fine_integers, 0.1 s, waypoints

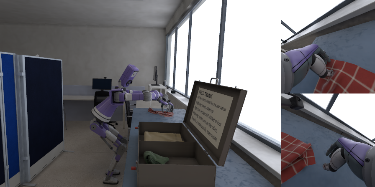R 616 -39 78, 3 -2 -100, 89 -45 4, 30, tips 15 25 124, 21 69 125, 4 70 125, -12 70 122. L 730 208 17, 2 2 -100, -75 -66 -3, 29, tips 15 -25 124, 21 -69 126, 4 -69 125, -13 -70 122. Base. Camera 301 -2166 543, 1 99 -12, 100 -1 3
61644,-3946,7811,26447,16357,324,2989,1495,2463,12418,2101,6944,12543,377,6961,12523,-1235,6971,12188,73021,20823,1741,-28393,12881,-227,2942,1505,-2469,12449,2127,-6912,12554,386,-6910,12530,-1264,-6973,12162,0,0,0

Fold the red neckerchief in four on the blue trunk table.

61623,-3902,7809,26500,16268,340,3004,1501,2458,12432,2098,6910,12549,379,6981,12530,-1240,7045,12194,73030,20807,1048,-28392,12881,-225,2992,1490,-2461,12447,2131,-7000,12558,382,-6941,12532,-1268,-7061,12168,0,-100,0
